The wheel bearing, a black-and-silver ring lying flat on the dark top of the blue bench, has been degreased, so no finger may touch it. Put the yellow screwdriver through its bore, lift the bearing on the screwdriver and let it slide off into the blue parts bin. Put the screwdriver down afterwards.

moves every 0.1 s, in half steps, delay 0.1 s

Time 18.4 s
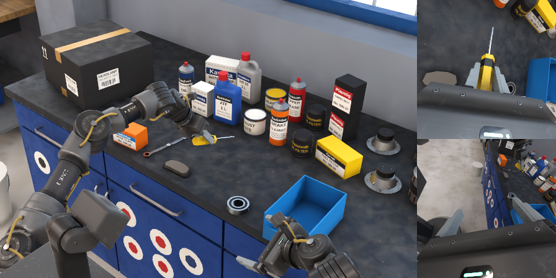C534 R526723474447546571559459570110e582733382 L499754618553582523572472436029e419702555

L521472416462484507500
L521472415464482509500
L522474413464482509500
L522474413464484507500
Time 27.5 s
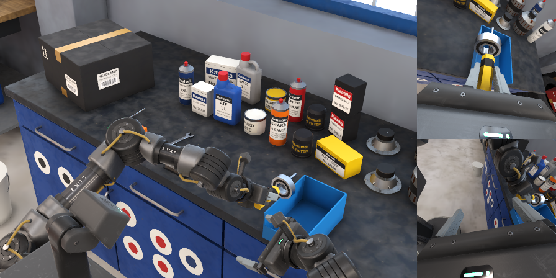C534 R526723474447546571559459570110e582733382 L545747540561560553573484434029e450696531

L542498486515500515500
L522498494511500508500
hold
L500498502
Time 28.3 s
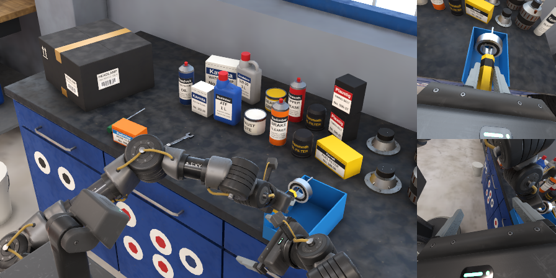C534 R526723474447546571559459570110e582733382 L555748538553561559574500433029e462698516

L498560500480500516500
L500552502480500516500
L498534500480500518500
L498514500480500518500
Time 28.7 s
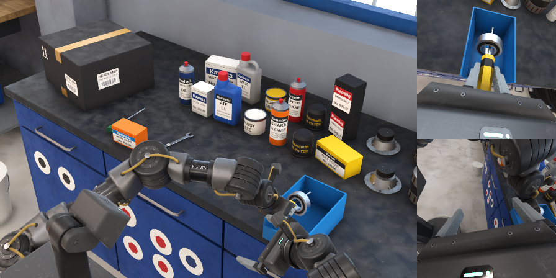C534 R526723474447546571559459570110e582733382 L555759538546573550574500433029e464703516

L496502497480500518500e528506453
L498500498482500517500
L500496498490500508500e523504456
hold
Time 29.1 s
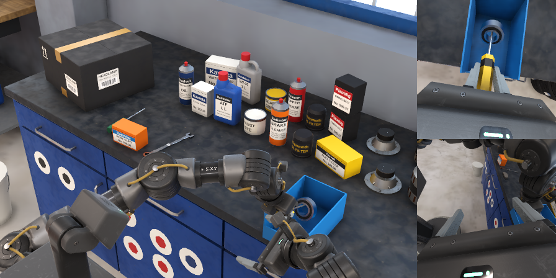C534 R526723474447546571559459570110e582733382 L554761537535586537574500432029e470705507

hold
hold
hold
L495478495e496482497
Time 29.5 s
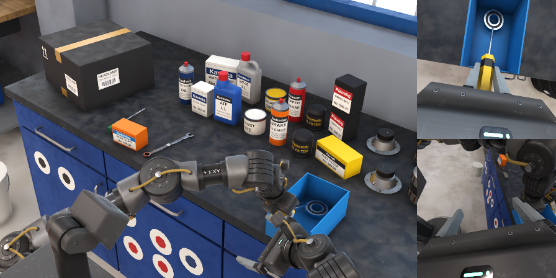C534 R526723474447546571559459570110e582733382 L554761538534587537574500433029e471705505

L489456494502500498500e488464498
L481446514505502495500e471450525
L473456543508504491500e456458554
L470472578511508488500e442468586
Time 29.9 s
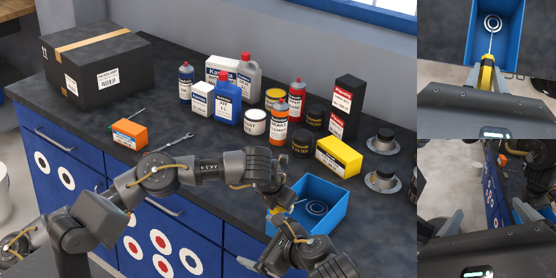C534 R526723474447546571559459570110e582733382 L553754537535586538574500432029e468700506

L470492598513510486500e434484597
L470508606513510484500e430502604
L470516608516510483500e428520604
L470520608516510481500e429528598
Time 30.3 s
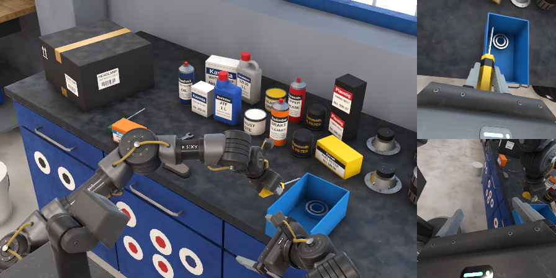C534 R526723474447546571559459570110e582733382 L547752555545578543570500428029e455696525

L471528602516510483500
L476540589513508484500
L479552573511508488500
L485568554508506489500
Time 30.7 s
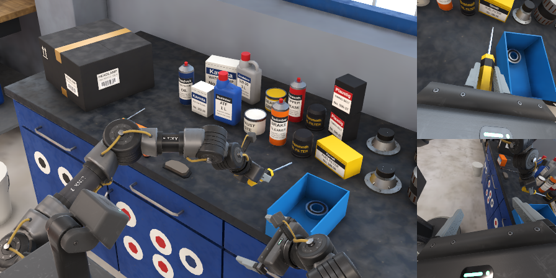C534 R525723474447546571559459570110e582733382 L541757576556568548565500424029e442702542

L488580538506504493500
L492586527505502495500
L493586523503502495500
L494578519503502495500
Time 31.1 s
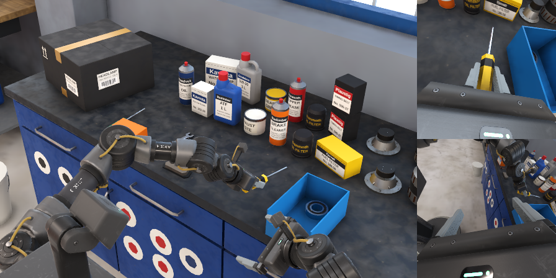C534 R526723474447546571559459570110e582733382 L539775586561562549562500422029e436717551

L493570515
L496548507e501526504
L498530502500500500531
L500512498
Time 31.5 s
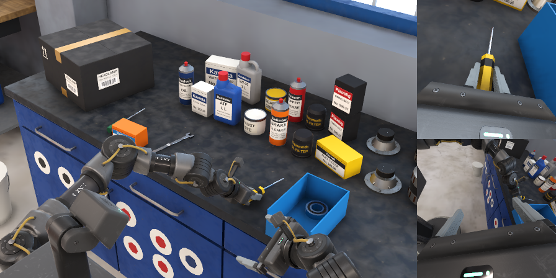C534 R526723474447546571559459570110e582733382 L538788589563560549562500421029e435723553

hold
hold
L500502502
hold
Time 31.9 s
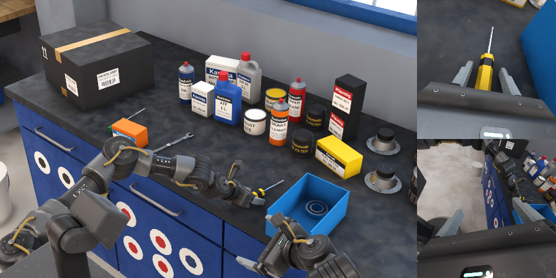C534 R525723474447546571559459570110e582733382 L538788588563560549562500421060e436724553

hold
hold
L496484499
L491462496500502500500
L484436489
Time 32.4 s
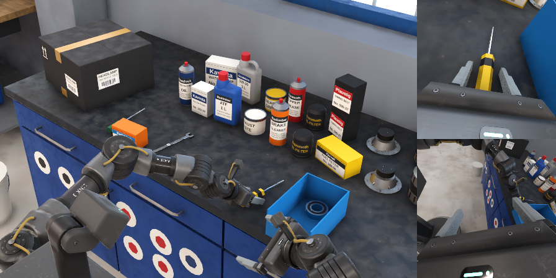C534 R526723474447546571559459570110e582733382 L537785588563560549561500421060e434721553

L479422482
L477414481
L477414481
L479424483
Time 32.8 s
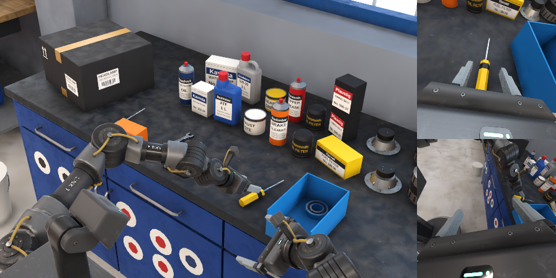C534 R526723474447546571559459570110e582733382 L533769584563560549561500421060e428711554

L484440489e481456492
L491466494
hold
L500500500
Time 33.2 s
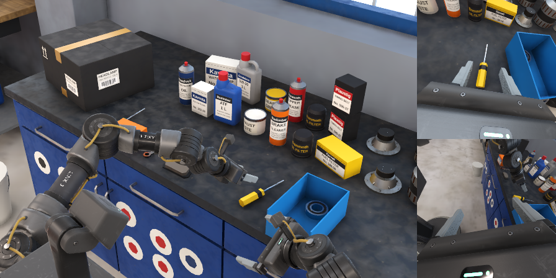C534 R526723474447546571559459570110e582733382 L530761583563560549561500421060e426705553

hold
hold
hold
hold
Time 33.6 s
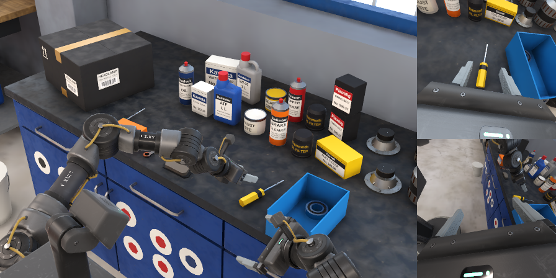C534 R526723474447546571559459570110e582733382 L530761583563560549561500421060e426705553

hold
hold
hold
hold
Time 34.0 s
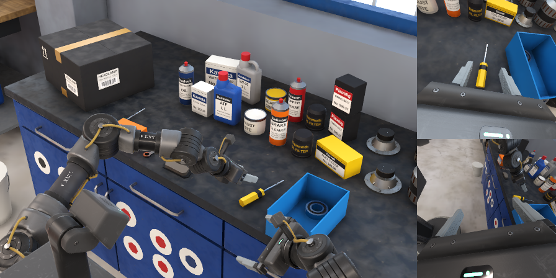C534 R526723474447546571559459570110e582733382 L531761583563560549561500421060e426705553

done
